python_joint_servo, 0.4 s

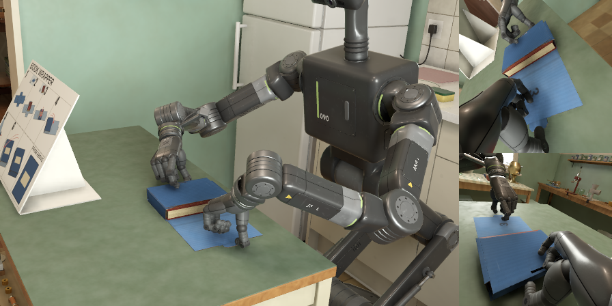R joints 54 37 -41 99 80 -55 3, 541 -64 22, -8 51 -86, 74 60 28, 33, tips 16 14 109, 15 80 111, 7 44 74, -10 40 66, -22 39 60. L joints 63 31 -32 79 80 -93 -52, 565 185 2, 0 0 -100, -14 99 0, 28, tips 16 -17 107, 16 -77 108, 6 -43 74, -10 -40 66, -21 -39 60. Torso joints 176. Base. Camera 1144 1033 589, -52 -78 -35, -84 54 5
right.servo_j([0.943, 0.648, -0.713, 1.735, 1.401, -0.961, 0.055])
right.gripper.move(0.033)
right.move_thumb(0.016, 0.014, 0.109)
right.move_index(0.015, 0.080, 0.111)
right.move_middle(0.007, 0.044, 0.074)
right.move_ring(-0.010, 0.040, 0.066)
right.move_little(-0.022, 0.039, 0.060)
left.servo_j([1.095, 0.547, -0.557, 1.385, 1.404, -1.615, -0.910])
left.gripper.move(0.028)
left.move_thumb(0.016, -0.017, 0.107)
left.move_index(0.016, -0.077, 0.108)
left.move_middle(0.006, -0.043, 0.074)
left.move_ring(-0.010, -0.040, 0.066)
left.move_little(-0.021, -0.039, 0.060)
torso.move(0.176)
base.move(0.000, 0.000, 0.000)

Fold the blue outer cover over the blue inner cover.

right.servo_j([0.943, 0.648, -0.715, 1.734, 1.399, -0.963, 0.056])
right.move_thumb(0.016, 0.013, 0.109)
right.move_index(0.015, 0.079, 0.111)
right.move_ring(-0.010, 0.040, 0.065)
right.move_little(-0.021, 0.039, 0.059)
left.servo_j([1.114, 0.540, -0.560, 1.339, 1.411, -1.628, -0.954])
